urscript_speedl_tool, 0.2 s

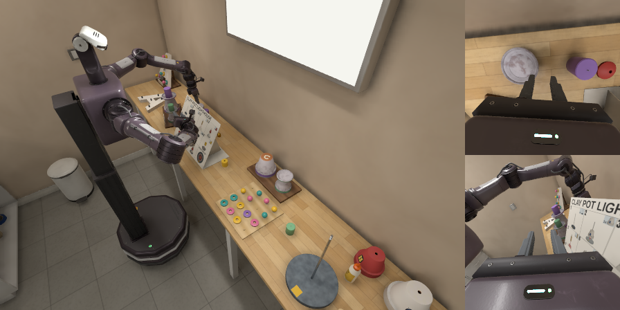R -342 759 1177, -48 3 88, 80 42 42, 33. L -303 929 1617, 14 99 6, 40 0 -92, 32. Base. Camera 1034, -3 68 73, 100 4 0

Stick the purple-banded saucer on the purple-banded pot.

speedl(in_tool([0.000, 0.000, 0.000, 0.00, 0.00, 0.00]), a=5) # right
rq_move(179) # right
speedl(in_tool([-0.005, -0.068, 0.149, 0.00, 0.06, -0.15]), a=5) # left
rq_move(182) # left
set_base([0.000, 0.000, 0.00])
